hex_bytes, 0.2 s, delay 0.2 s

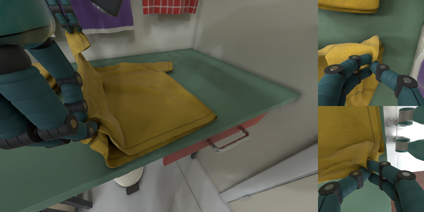R -99 105 82, 0 100 1, 30 1 -95, 0, tips 0 -9 145, 12 2 146, -12 2 146. L -235 33 367, -4 99 10, -38 -11 92, 0, tips 0 5 147, 12 -7 148, -12 -5 146. Base. Head -15 42. Camera 1043, 0 67 74, 100 0 0

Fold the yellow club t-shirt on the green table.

8547FE81B7FC80B7D6FFF8008008008008008008008008007367F4858800800800FFF800800800800800800800800800800800800800800
